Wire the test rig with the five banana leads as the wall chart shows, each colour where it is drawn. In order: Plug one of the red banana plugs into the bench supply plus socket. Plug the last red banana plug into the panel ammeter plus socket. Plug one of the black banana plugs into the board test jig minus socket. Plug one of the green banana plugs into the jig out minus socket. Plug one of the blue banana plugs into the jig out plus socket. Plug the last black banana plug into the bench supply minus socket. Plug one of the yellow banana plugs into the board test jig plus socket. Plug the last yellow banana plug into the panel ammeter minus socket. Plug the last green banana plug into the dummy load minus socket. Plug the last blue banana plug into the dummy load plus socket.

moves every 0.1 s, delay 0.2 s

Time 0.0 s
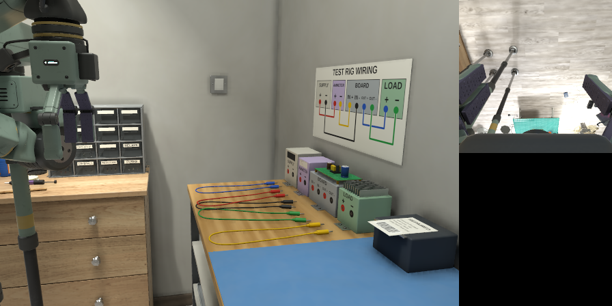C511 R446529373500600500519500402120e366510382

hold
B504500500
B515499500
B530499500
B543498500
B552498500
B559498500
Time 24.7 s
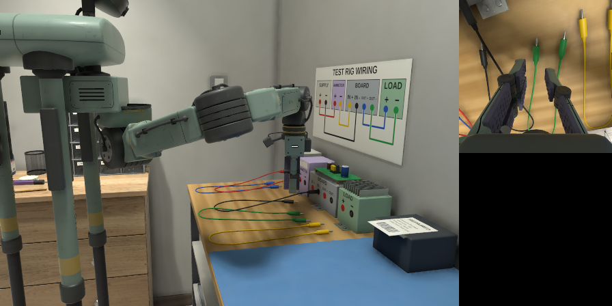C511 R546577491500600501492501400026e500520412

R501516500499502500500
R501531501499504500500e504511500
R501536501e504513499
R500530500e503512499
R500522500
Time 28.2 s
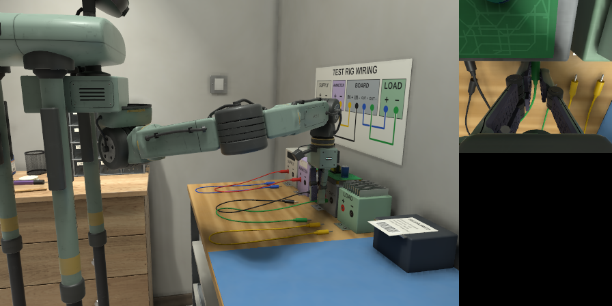C511 R567585491500600500522500403011e509528420

R505500501
R506500501
R506500501
R507500501
R508500502
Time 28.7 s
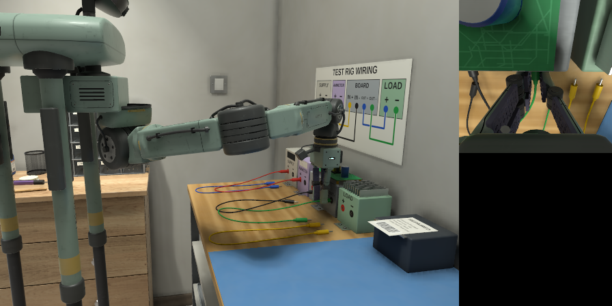C511 R568585491499600500522500403011e510528422

R508500502
R507500501
hold
R506500501
hold
hold
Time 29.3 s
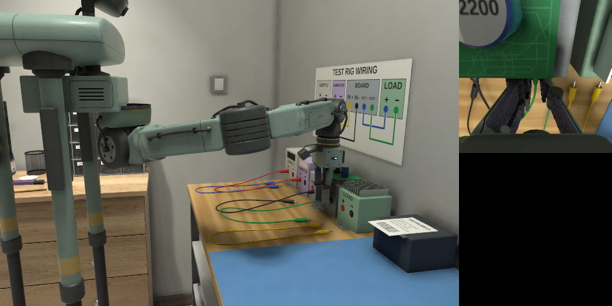C511 R569585491498600500523500403011e511529423

R504500501
R501500500500501498515
R500500500
hold
hold
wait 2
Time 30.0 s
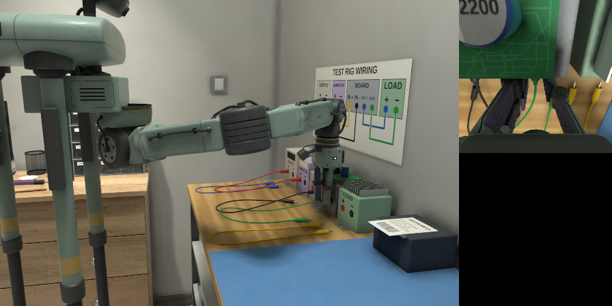C511 R569585491500600500522500402026e511528423

R492485504e497488500
R485471510
R481476525
R480492541
R481500549e513495525
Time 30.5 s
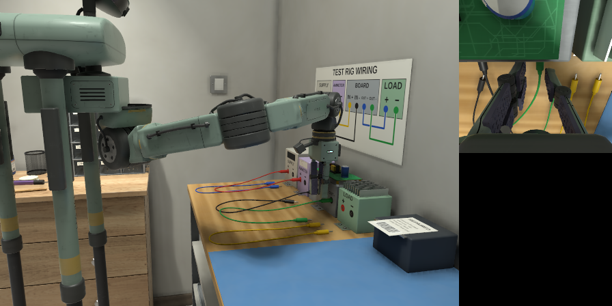C511 R565577494500600500521500402026e510523424

R481501549e513494528
R480500549e513496530
R480501549e513498532
R481500550e512498534
R481500548501501500500e511498535
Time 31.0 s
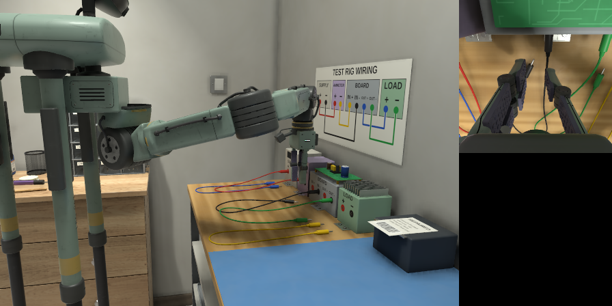C511 R554577520500600499522499402026e517521440

R480500549e509497536
R481500549e508498539
R480501550e507500542
R482501546e504499539
R489500528e502500524
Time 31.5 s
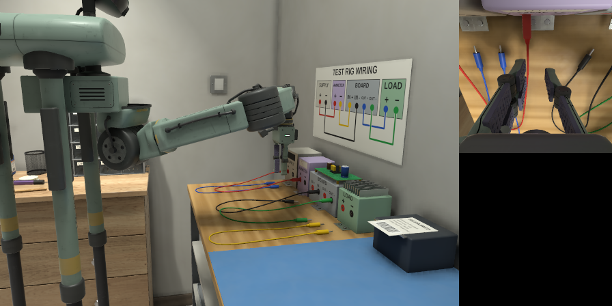C511 R542577550500600500521500402026e522520462

R496499510
hold
hold
hold
hold
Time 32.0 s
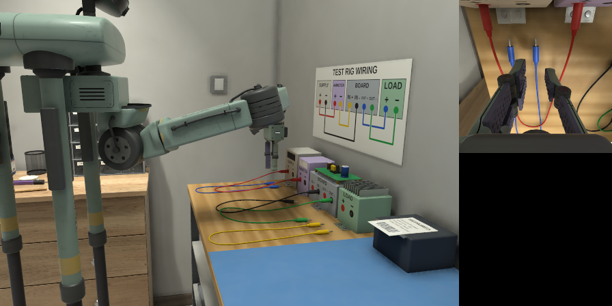C511 R539577557500600500521500402026e522520468

R500516499500499500500
R500532499500498500500
R500536500
R500530500500499500500e503513501
R499522500e501506499
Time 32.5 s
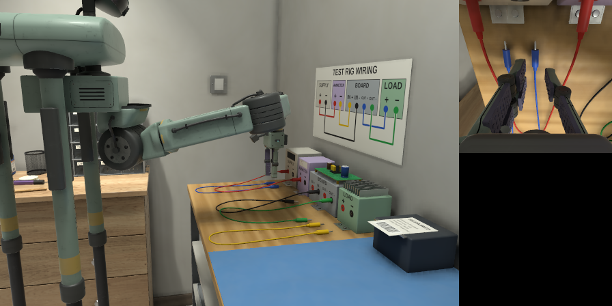C511 R539587557500600500522500403026e524526467

R500515500500500500474e501505500
R501508500
R500504500
hold
R500500500
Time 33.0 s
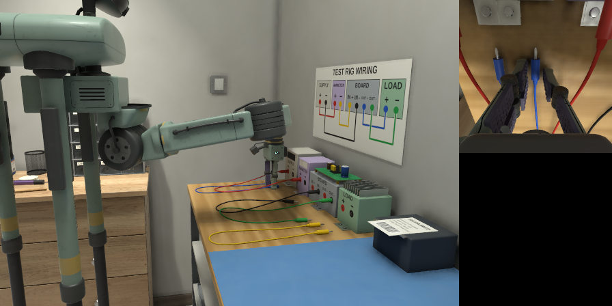C511 R539595557500600500523500403011e524528468

hold
hold
hold
hold
R500481500
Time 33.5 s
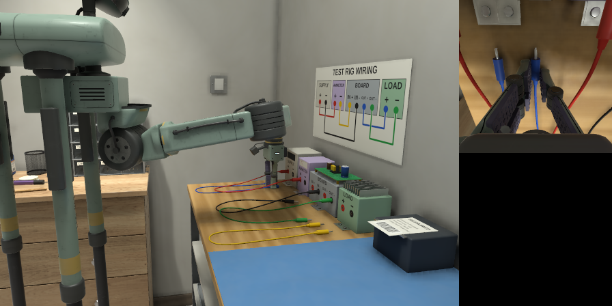C511 R539595557500600500523500403010e524529468

R500463499
R502456492e494477493
R505462482
R511477468
R515492456
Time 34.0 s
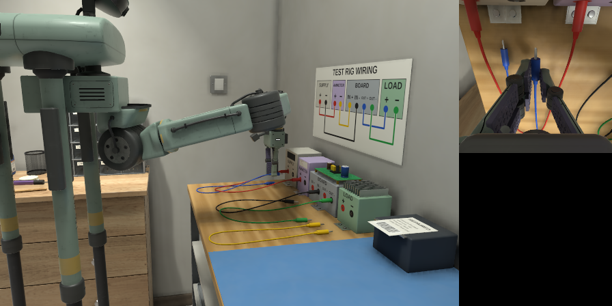C511 R541577551500600500523500403010e522521464

R517499450e492500457
R517500448e489499457
R516500449e488501460
R517501449e487503462
R517500450e486504464
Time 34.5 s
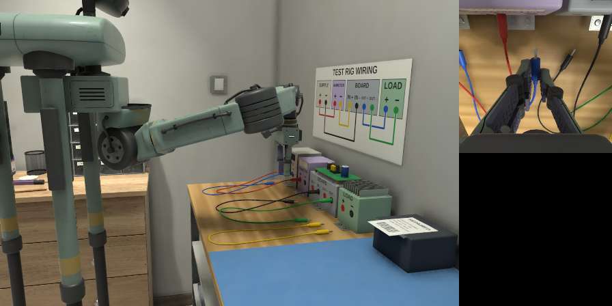C511 R550576524500600500523500403010e518521442

R517501450e485504466
R517505453e486505471
R517511461e489506478
R515519478
R513523493
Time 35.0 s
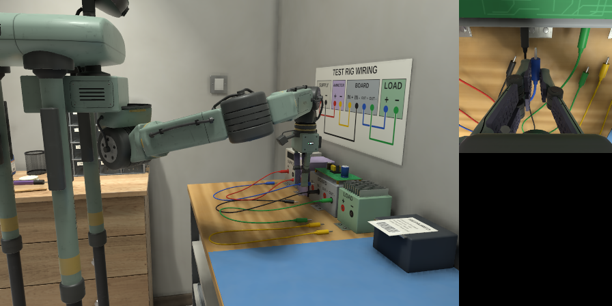C511 R559579501500600500523500403010e511523425

R509517501
hold
R501500500
R500499500
hold
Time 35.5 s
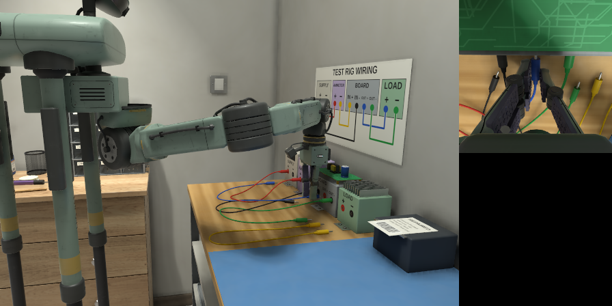C511 R562585500500600500523500403010e512527425

hold
R501500501
R503500501500501500500
R505500501
R505500501
R505500501
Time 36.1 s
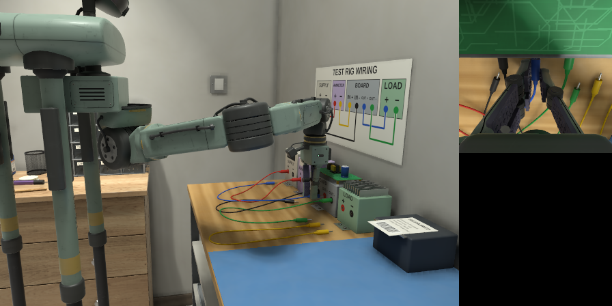C511 R563585501500600500522500402010e513527426

R505500501
R505500501
R506500501501500499500
R507500502
R507500502
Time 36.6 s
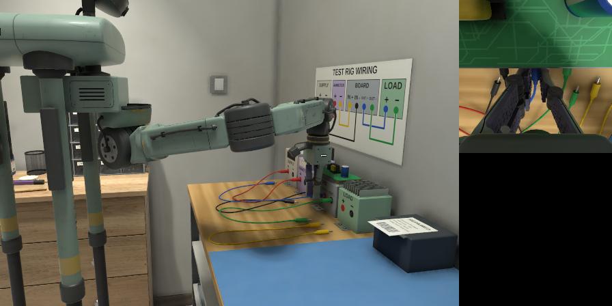C511 R566585501499600500522500402010e513528428

R508500502
R510500502
R510500502
hold
hold
